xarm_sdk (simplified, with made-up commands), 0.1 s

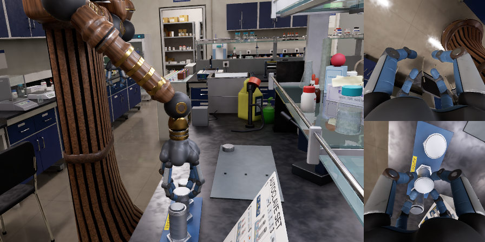R 334 -660 123, 0 0 -100, 77 -64 0, 56, tips 0 -38 179, 38 0 179, 0 38 179, -40 0 178. L -56 635 284, 0 0 -100, 90 -43 0, 60, tips 0 40 179, 39 0 178, 0 -39 178, -39 0 178. Base. Camera 307 -1538 606, 4 96 -27, 100 -6 -4
right.set_servo_cartesian([334.2, -660.0, 122.9, 179.8, 0.1, 50.1])
right.set_gripper_position(242)
right.move_thumb(0.0, -37.6, 178.8)
right.move_index(37.6, 0.1, 179.1)
right.move_middle(0.2, 37.6, 178.9)
right.move_ring(-39.7, -0.2, 178.5)
left.set_servo_cartesian([-56.4, 635.1, 284.1, -179.8, 0.0, 64.3])
left.set_gripper_position(259)
left.move_thumb(0.0, 39.7, 178.8)
left.move_index(39.4, 0.0, 178.4)
left.move_middle(0.0, -39.4, 178.4)
left.move_ring(-39.3, 0.0, 178.5)
base.move(0.0, 0.0, 0.0)

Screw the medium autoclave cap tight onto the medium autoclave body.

right.set_servo_cartesian([334.0, -659.9, 121.6, 179.9, 0.0, 40.0])
right.set_gripper_position(202)
right.move_thumb(0.0, -32.6, 178.8)
right.move_index(32.1, 0.1, 179.1)
right.move_middle(0.2, 32.5, 178.9)
right.move_ring(-35.6, -0.2, 178.5)
left.set_servo_cartesian([-56.2, 635.2, 284.1, -179.8, 0.0, 64.3])
left.set_gripper_position(258)
left.move_thumb(0.0, 39.5, 178.4)
left.move_index(39.8, 0.0, 178.6)
left.move_middle(0.0, -39.8, 178.6)
left.move_ring(-39.7, 0.0, 178.6)
